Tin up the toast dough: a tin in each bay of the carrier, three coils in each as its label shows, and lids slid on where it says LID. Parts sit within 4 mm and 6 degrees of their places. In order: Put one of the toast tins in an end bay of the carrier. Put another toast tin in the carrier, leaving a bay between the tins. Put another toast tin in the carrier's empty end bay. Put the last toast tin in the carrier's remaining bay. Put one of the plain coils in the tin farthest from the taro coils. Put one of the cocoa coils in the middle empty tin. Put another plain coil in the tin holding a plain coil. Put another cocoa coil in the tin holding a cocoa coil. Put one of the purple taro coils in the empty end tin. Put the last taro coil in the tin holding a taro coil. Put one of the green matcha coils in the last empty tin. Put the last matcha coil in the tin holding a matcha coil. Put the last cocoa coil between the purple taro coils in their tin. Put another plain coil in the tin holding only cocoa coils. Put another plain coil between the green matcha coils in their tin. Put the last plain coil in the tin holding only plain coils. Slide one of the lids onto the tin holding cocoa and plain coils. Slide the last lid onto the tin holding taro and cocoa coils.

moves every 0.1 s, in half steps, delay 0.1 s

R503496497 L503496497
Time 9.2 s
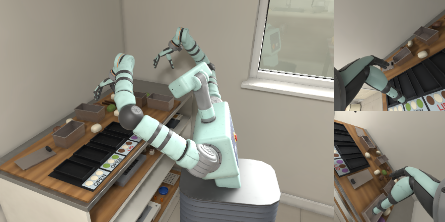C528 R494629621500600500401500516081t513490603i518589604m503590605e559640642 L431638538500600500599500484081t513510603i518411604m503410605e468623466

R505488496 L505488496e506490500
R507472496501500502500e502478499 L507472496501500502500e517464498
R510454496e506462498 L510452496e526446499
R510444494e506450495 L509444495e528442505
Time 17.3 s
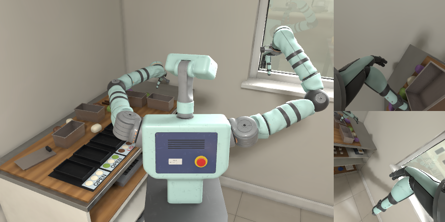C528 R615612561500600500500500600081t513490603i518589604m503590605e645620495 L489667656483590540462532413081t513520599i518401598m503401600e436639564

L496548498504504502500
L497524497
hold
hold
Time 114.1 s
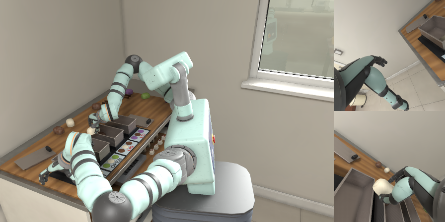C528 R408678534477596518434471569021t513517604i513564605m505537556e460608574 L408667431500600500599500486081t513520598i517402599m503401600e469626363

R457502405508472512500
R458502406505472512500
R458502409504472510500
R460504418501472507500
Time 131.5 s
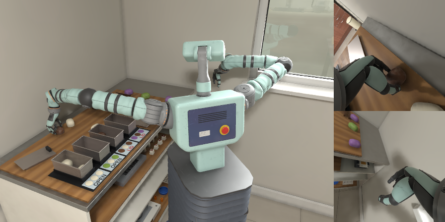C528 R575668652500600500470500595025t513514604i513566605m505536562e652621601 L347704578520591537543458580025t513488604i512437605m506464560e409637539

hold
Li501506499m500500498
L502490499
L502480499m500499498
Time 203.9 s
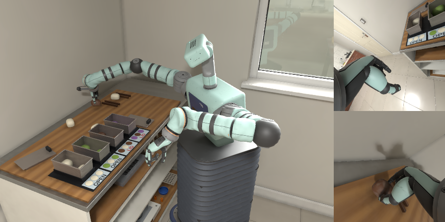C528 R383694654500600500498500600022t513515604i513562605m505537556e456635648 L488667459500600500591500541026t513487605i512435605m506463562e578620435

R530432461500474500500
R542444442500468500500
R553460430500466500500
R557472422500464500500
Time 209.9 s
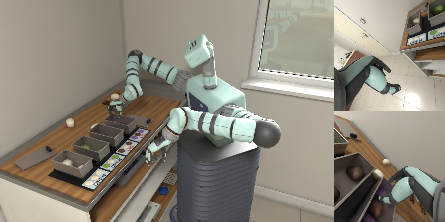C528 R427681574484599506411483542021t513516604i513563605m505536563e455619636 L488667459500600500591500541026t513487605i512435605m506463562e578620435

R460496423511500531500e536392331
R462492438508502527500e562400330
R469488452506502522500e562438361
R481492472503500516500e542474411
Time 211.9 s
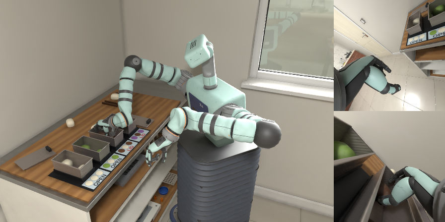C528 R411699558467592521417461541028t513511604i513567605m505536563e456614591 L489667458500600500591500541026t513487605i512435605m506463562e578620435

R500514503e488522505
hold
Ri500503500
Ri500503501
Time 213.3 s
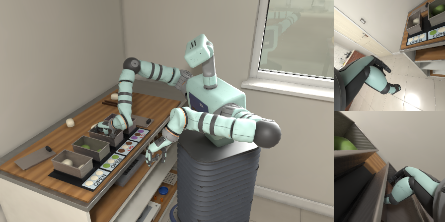C528 R410701558467592521417461541024t513514605i512563605m505536560e455617591 L488667458500600500591500541026t513487605i512435605m506463562e578620435

hold
R501496502499498498500m500500498
R503496500499496498500
R503496500500496500500
R503496500498496501500
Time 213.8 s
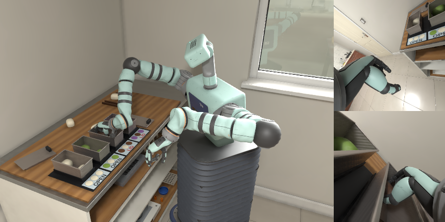C528 R411701558468593520416462540023t513514604i512563605m505536557e455617592 L488667458500600500591500541026t513487605i512435605m506463562e578620435

hold
R501496502500498500500
hold
hold
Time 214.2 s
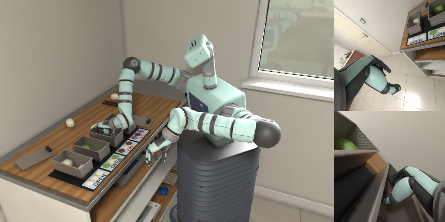C528 R411701558467592519416462538023t513515604i512563605m505536557e455616592 L488667458500600500591500541026t513487605i512435605m506463562e578620435

R503496503t500503500i501497500
R503492503t500499500i500501500
R501486502
R501478502t500499500i500502500
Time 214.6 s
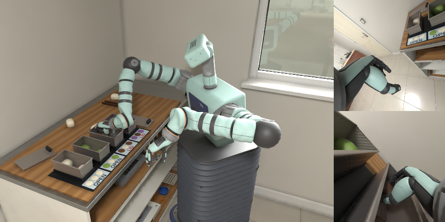C528 R411701558467592519416462538023t513514604i513563605m505536557e455616593 L488667458500600500591500541026t513487605i512435605m506463562e578620435

R506470500m500500501
R511464498m500500503
R519452494i500501500m500500504
R523446493500502500500m500500504
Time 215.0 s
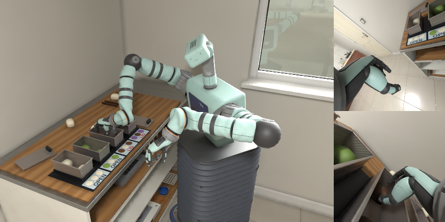C528 R412695557467592519416462538025t512513604i513565605m505536558e456612594 L488667458500600500591500541026t513487605i512435605m506463562e578620435

R517448496499504498500
R508456503499506498500m500500502
R501466523500510497500
R498476544499512496500
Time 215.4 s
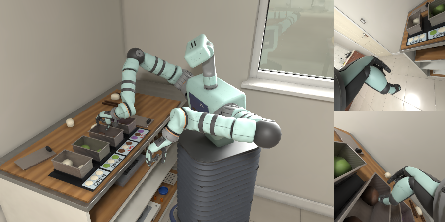C528 R415684556468593519416463540025t512513604i513565605m505536562e460605595 L489667458500600500591500541026t513487605i512435605m506463562e578620435

R497482569496518495500
R495486589495522494500
R494488600495524494500
R494490606495526494500
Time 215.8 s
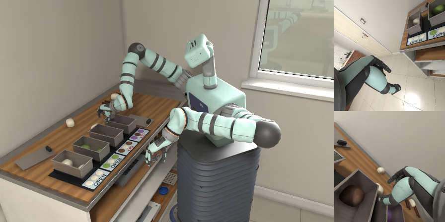C528 R415681570474594520421467552025t512513604i513565605m505536562e461601606 L488667458500600500591500541026t513487605i512435605m506463562e578620435

R494494606495526494500e498512586
R494494606495526494500e497526598
R492496607495526494500e501534602
R494496609496526495500e507540600
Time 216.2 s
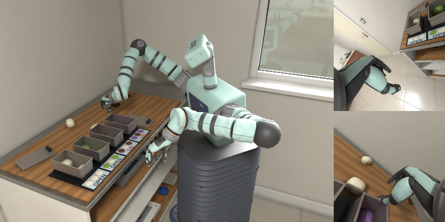C528 R413679593482596520431474567025t512513604i513565605m505536562e461602626 L488667458500600500591500541026t513487605i512435605m506463562e578620435

R495496607496526495500e515542593
R494496606493526495500e522542587
R494498606495526497500e527538577
R496498605495524497500e531536569
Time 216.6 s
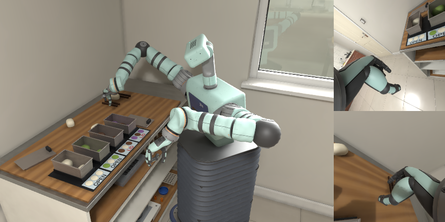C528 R412679617490598517445480581025t512513604i513565605m505536562e465611649 L488667459500600500591500541026t513487605i512435605m506463562e578620435

R496498605493524498500e533536562
R495498607493526498500
R497500606493526498500
R496500605493524498500
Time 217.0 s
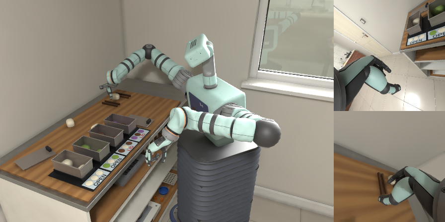C528 R410679640496599513461486591025t512513604i513565605m505536562e474619663 L488667459500600500591500541026t513487605i512435605m506463562e578620435

R496500605494524500500
R496502605494526500500
R496504605494526500500
R497506603493526501500
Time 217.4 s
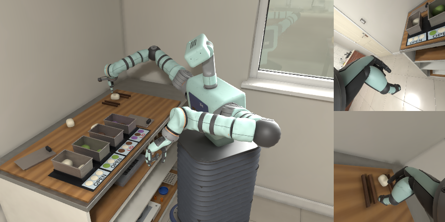C528 R409680664499600508479492598025t512513604i513565605m505536562e480624671 L488667459500600500591500541026t513487605i512435605m506463562e578620435

R497510598493526501500
R497514588493524501500
R497518566496518501500
R499520541498512501500
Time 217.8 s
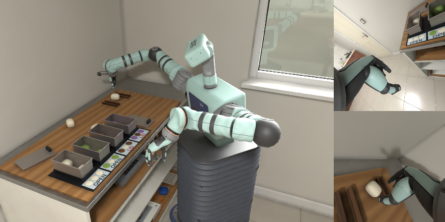C528 R408683685501600501499499600025t512513604i513565605m505536562e482625672 L488667459500600500591500541026t513487605i512435605m506463562e578620435

R500512518498506501500
hold
R503496497501500502500
hold
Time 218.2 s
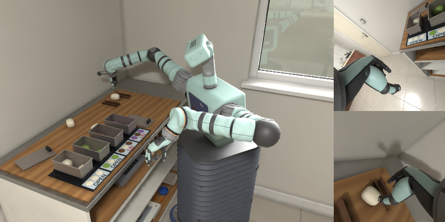C528 R408687691501600499505501600025t512513604i513565605m505536562e480626672 L488667459500600500591500541026t513487605i512435605m506463562e577620435

hold
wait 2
R502496499
R502496496
hold
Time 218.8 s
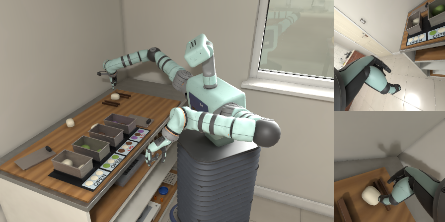C528 R408687691500600500505500600025t512513604i513565605m505536562e480626672 L488667459500600500591500541026t513487605i512435605m506463562e577620435

hold
hold
R503486500t500495500i500506500
R503478500t500491500i500509500
R503484500
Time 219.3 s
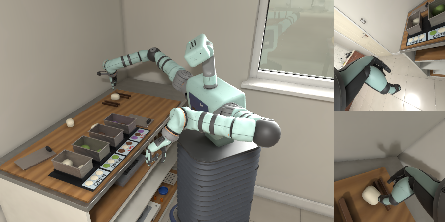C528 R408686691500600500505500600027t512512604i513566605m505536562e480626672 L488667459500600500591500541026t513487605i512435605m506463562e578620435

R504494499
R503510497
R502526499
R503540500
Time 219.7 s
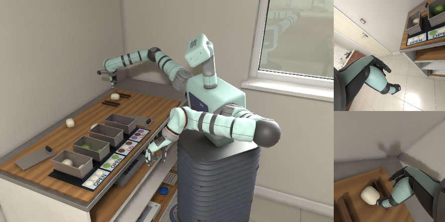C528 R408686690500600500505500600038t512505604i513574605m505536562e480626672 L488667459500600500591500541026t513487605i512435605m506463562e578620435

R503550500
R503550500
R503542500
R503532500e489514496
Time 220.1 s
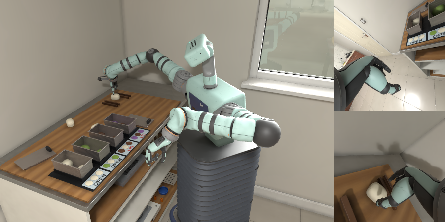C528 R408697691500600500505500600038t512504604i513574605m505536562e478627670 L488667459500600500591500541026t513487605i512435605m506463562e577620435

R503524497
R504512499
hold
hold
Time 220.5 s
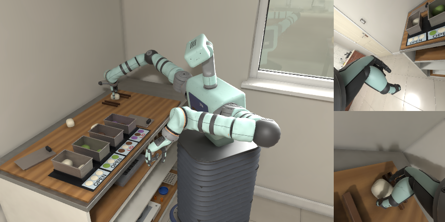C528 R408703691500600500505500600038t512504604i513574605m505536562e476629670 L488667459500600500591500541026t513487605i512435605m506463562e578620435

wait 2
Rt500506500i500495500
hold
Ri500495500
Rt500504500i500495500
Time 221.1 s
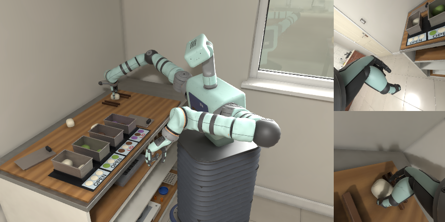C528 R408703691500600500505500600033t512508604i513571605m505536562e476629670 L488667459500600500591500541026t513487605i512435605m506463562e578620435

Rt500504500i500495500
Rt500504500i500495500
Rt500504500i500495500
Rt501500500i500495500
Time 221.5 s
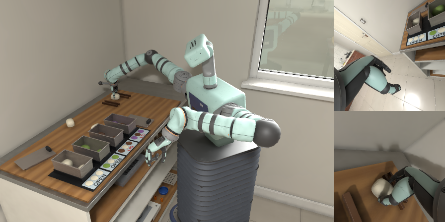C528 R408703691500600500505500600026t512512604i513565605m505536562e476629670 L488667459500600500591500541026t513487605i512435605m506463562e578620435

Rt500503500i500497500
Rt501505499i501496499m500500498
Rt500506499m500500497
Rt500507499i501495499
Rm500500497
